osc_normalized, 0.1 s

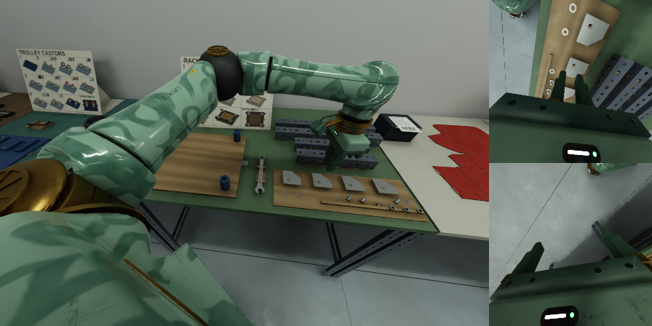R 342 -457 207, 0 -1 -100, 0 100 -1, 110. L 577 93 117, 0 0 -100, 73 68 0, 19. Base. Head 42 46. Camera 179 54 450, 51 47 -72, 67 -74 0

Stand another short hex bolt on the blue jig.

[0.000, 0.000, 0.000, 0.000, 0.000, 0.000, -1.00, 0.040, -0.136, -0.008, 0.000, 0.000, 0.000, 0.66, 0.000, 0.000, 0.000, 0.000, 0.000]
